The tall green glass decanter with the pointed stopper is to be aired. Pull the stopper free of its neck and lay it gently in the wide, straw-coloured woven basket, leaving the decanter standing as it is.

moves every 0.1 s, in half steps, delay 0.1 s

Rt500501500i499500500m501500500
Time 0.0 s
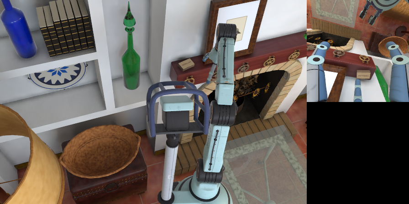C556 R582793496499600500400499497142t500418647i571541647m429541647e579776422

R494500500503500501500t500512500i490494500m510494500
R485498501506498500500
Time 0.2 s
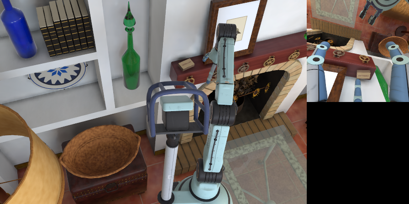C556 R582793496499600501400499497142t500419647i570541647m430540647e579776422

R469496503513498502500t500511499i491495499m509495499
R451496507520498503500t500507499i491495499m509495499
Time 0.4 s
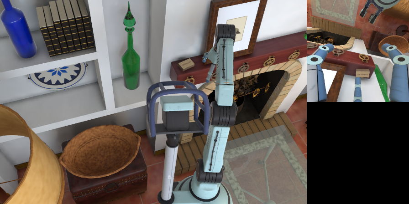C556 R580792496499600504400499496126t500429647i561535647m439535647e578776421

R435494509527496505500t500506500i490495500m510495500
R423492511532494507500t500505500i491495500m509495500
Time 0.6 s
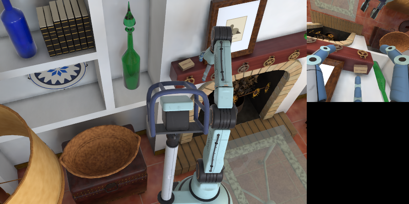C556 R574792497498599512400498495116t500433646i557533646m443533646e578774417

R419492510535494509500t500506500i495497500m505497500
R415492512537492508500t500507500i497498500m503498500
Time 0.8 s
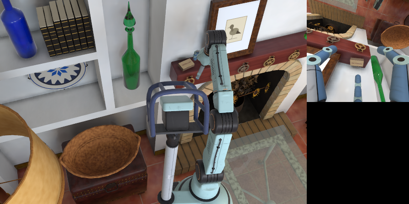C556 R565791499495597524400497492105t500437647i551530647m449530647e578773411

R417492511537492508500t500500501i494496500m506496500
R417492513537494508500t500510501i481489499m519489499
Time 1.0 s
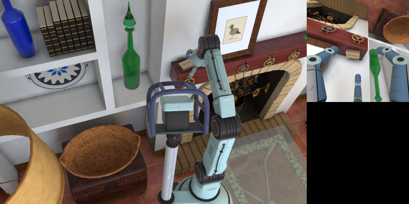C556 R554790501491591539401495488099t500441647i549528647m451528647e581772402

R416492514537494508500t500501500i499499500m501499500
R416492514535492509500t500502499i505503500m495503500
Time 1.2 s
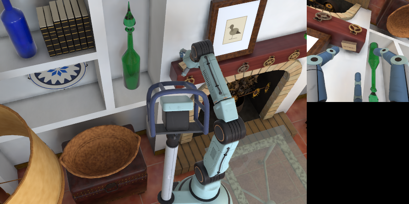C556 R547789502489587549401495487084t500444647i540523646m460523646e582772400

R416492516536492510500
R416492516536492510500
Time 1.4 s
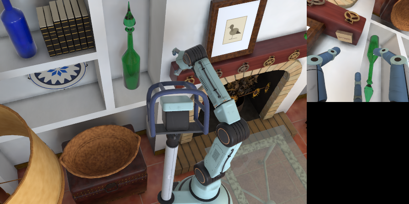C556 R538788504485579559402494483092t500443647i546527647m454526647e585772398

R416492516536492510500
R413490519536490510500
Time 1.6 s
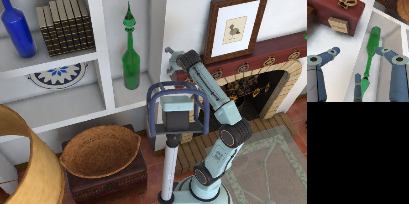C556 R529787506481571568402493480097t500443646i549528647m451528647e588772397

R414488521536490510500
R413488523537490508500
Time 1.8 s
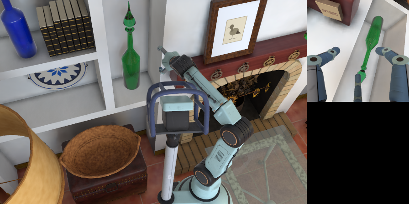C556 R520786508476561576403492476097t500443646i549528647m451528647e590772398

R412486528537492508500
R410484533537492508500
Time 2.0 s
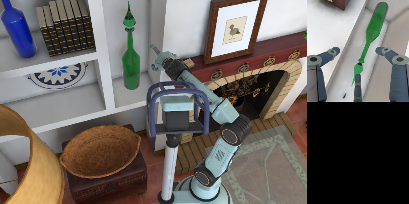C556 R510784511472549583404493472097t500443646i549528647m451528647e589772400

R413480542535490509500
R417476552536490506500
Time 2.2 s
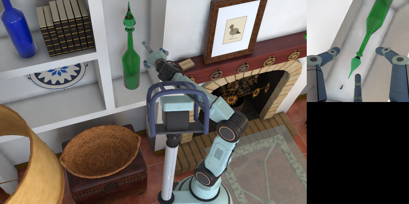C556 R501782515469537587405494469097t500443646i549528647m451528647e586772404

R425476557534492505500
R437478555529494504500
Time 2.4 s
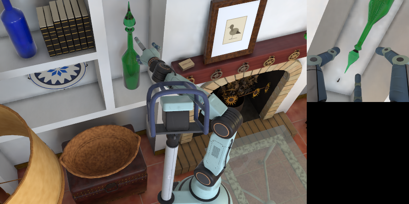C556 R492778521465525590406497465097t500443646i549528647m451528647e581773408

R454484544522494503500
R473490531516496503500
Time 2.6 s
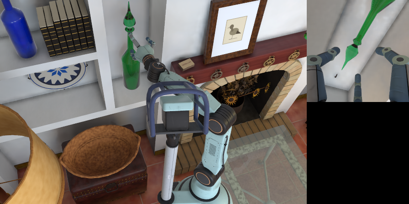C556 R485776526463516592407499463097t500443646i549528647m451528647e575773413

R489492517
hold
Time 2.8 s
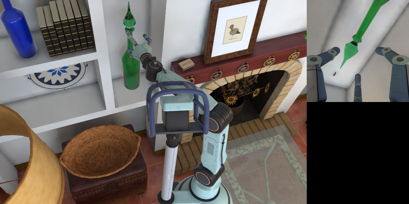C556 R483775529462511592408500462097t500443646i549528647m451528647e572774415

hold
hold
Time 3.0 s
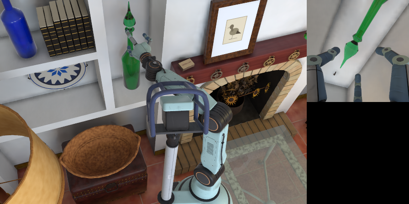C556 R482775529462511592408500462097t500443646i549528647m451528647e572774416

hold
R497500510
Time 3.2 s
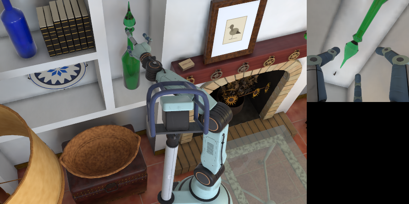C556 R483775529462511592408500462097t500443646i549528647m451528647e572774416

R494502524
R486504543
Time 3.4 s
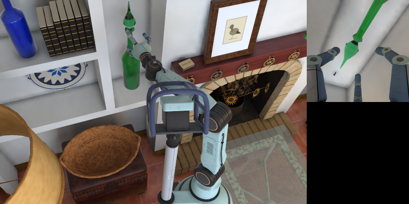C556 R482775531462511592408500462097t500443646i549528647m451528647e571774416

R481504560
R476504568
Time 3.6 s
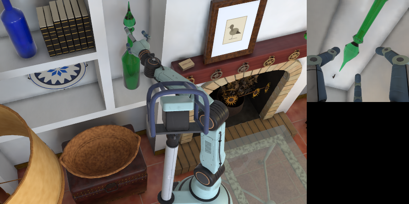C556 R480775536462511592408500462097t500443646i549528647m451528647e568775419

R475502571
R475500566
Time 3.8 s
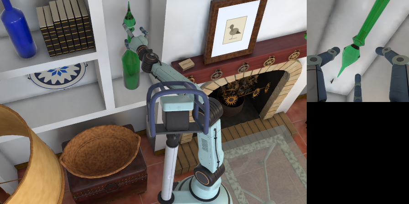C556 R478775544462511592408500462097t500443646i549528647m451528647e563778424

R477500559
R482500545
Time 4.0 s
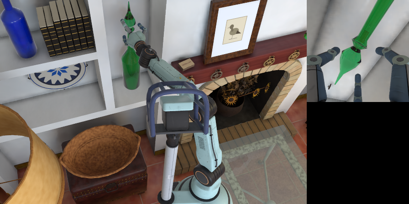C556 R475775551462511592408500462097t500443646i549528647m451528647e558781429

R489500528503500501500
R496498512
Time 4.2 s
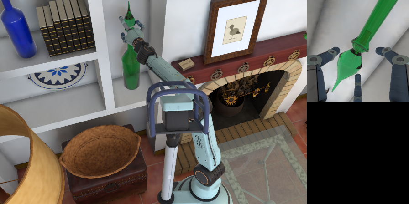C556 R473776555462511592408500462097t500443646i549528647m451528647e554784434

hold
hold
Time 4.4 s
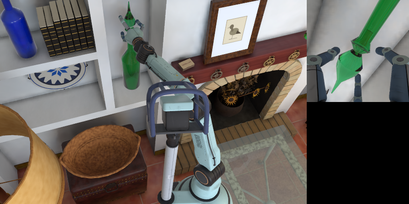C556 R473776556462510592408500462097t500443646i549528647m451528647e553785435

R500500500
Rt500507500i495497500m505497500
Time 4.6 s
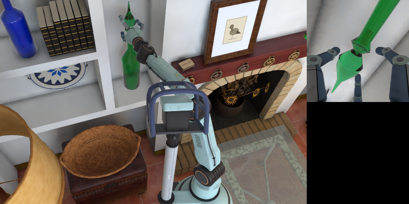C556 R473775556462510592408500462097t500443646i549528647m451528647e553785435

Rt500513500i490494500m510494500
Rt500512500i490494500m510494500
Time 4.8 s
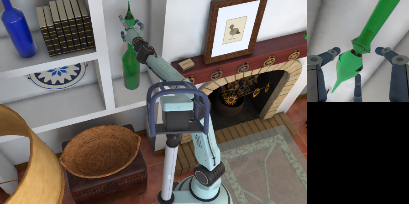C556 R473776556462510592408500462092t500446646i547527647m453527647e553785435

Rt500511500i490494500m510494500
Rt500511500i490494500m510494500
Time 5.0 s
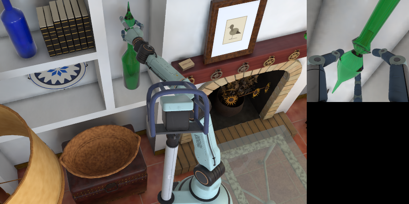C556 R473776556462510592408500462076t500455646i540523647m460523647e553785435

Rt500504500i496498500m504498500
Rt500508498i490493497m510494497
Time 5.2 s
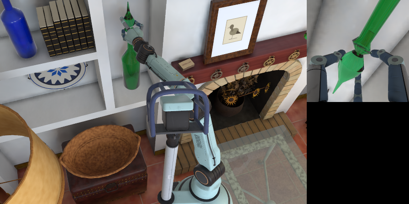C556 R473776556462510592408500462069t500458647i536522647m464522647e553785435

Rt500518495i480486493m520487493
R500498500t500525492i472482488m528482488
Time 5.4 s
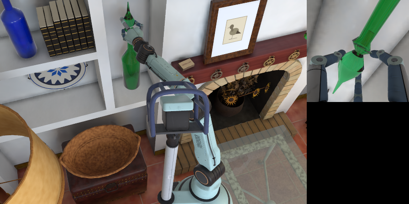C556 R473776556462510592408500462065t500458647i534521646m466521646e553785435

R500488500t500525492i478483491m522483491
R500476500t500531490i483481492m517481492
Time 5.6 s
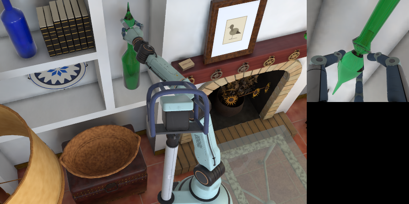C556 R473775556462510592408500462052t500458646i523519643m477520643e553785435

R500460500t500529491i491482495m510480494
R500446500i492481495m509479494
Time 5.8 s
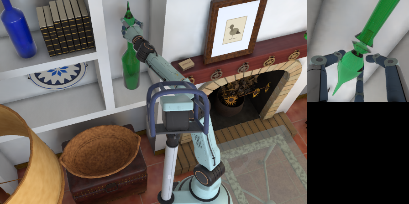C556 R473772556462510592408500461050t500458647i521519643m479520643e553785435

R501444496499500498500i492480494m508478493
R504448488
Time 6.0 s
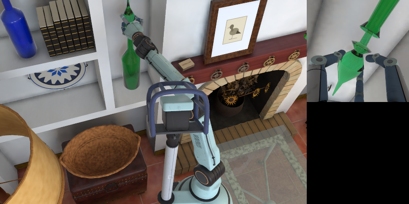C556 R473766556462511592408500461050t500458647i521518644m479519644e552786436

R507472466498496494500i494479494m507477493
R510496445495494491500
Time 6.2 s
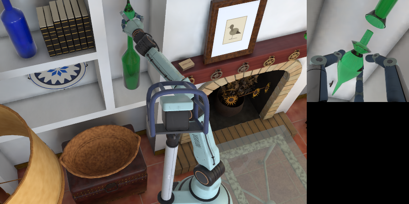C556 R473761554461512591408501461050t500457647i521518644m478519644e550787436

R514514433492492490500t500530490i496479494m506477493
R513526438492490490500
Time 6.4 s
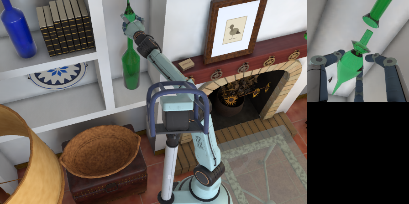C556 R474762547459515590409503459050t500457647i521517644m478518644e554783432

R509526454495492491500i497479495m504477494
R503516473496494495500
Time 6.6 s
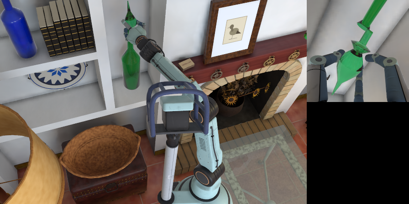C556 R476765540457519588411506455050t500456647i521517644m478517644e561779426

R500510487i499479495m503477494
R501504496
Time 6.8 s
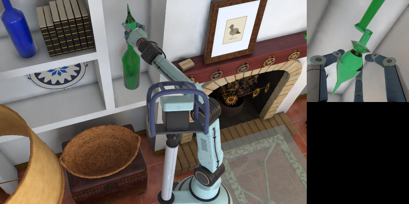C556 R476766538455520587412506454050t500456647i521516644m478517644e562778425

R502500499499500498500
R500498500
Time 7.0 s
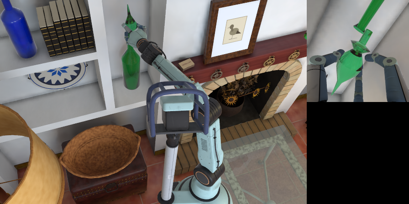C556 R476767538455520587412506453050t500455647i521516644m478516644e562778424

hold
R499502498
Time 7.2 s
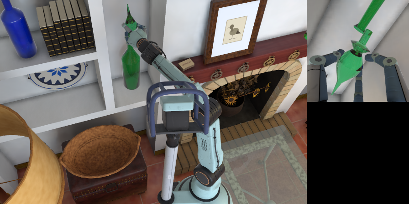C556 R476766538456521587412507453050t500455647i521516644m478516644e562778424

R502510493499498498500
R503522486499496496500
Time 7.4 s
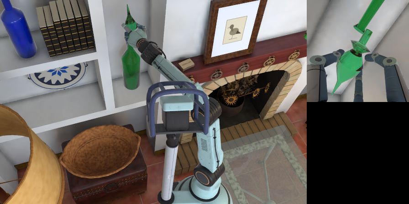C556 R476767538455521587412507453050t500455647i521516644m478516644e562778424

R507544472495492493500
R508564457494488489500
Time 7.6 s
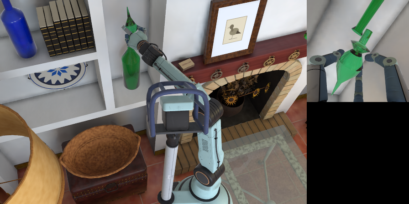C556 R476772535453523585414508450050t500455647i521516644m478516644e565777422

R509578448495486487500
R509588442495484485500
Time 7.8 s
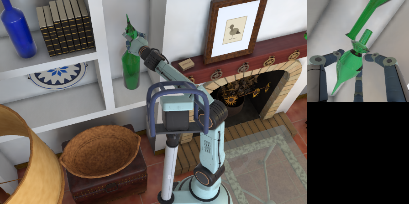C556 R477778531451526583416511447050t500455647i521516644m478516644e568776420

R509592442493484486500
R510594439493484486500i500480496m503479495
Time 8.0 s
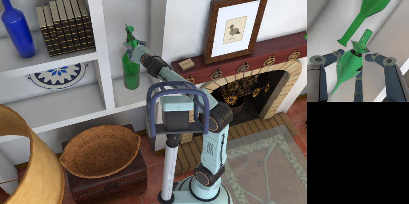C556 R478788524448530580420514442050t500455647i521516644m478516644e572774416

R508594440492484484500
R508594440492482484500
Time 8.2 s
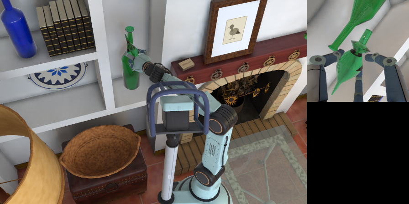C556 R479798518445534576424517437050t500455647i522516644m478516644e576773412

R506596440492482484500
R505596443492484484500
